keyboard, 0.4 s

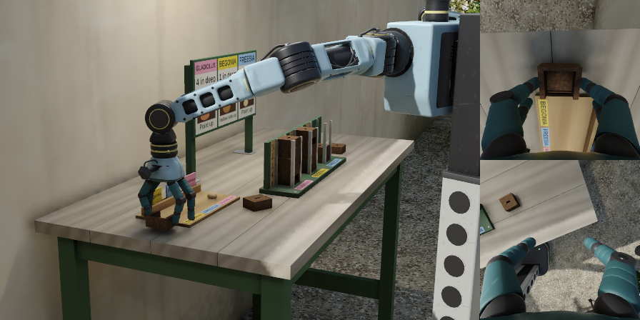R 572 259 2204, -17 97 18, 73 0 69, 69, tips 19 -43 131, 19 43 131, -19 92 115, -19 -92 115. L -165 464 1405, 1 100 -1, -89 1 45, 51, tips 19 33 131, 19 -34 131, -19 -53 132, -19 62 131. Base. Camera 498, 0 24 97, 100 0 0

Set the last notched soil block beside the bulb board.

R> x1 L> d5 f3 w7 q1 x15
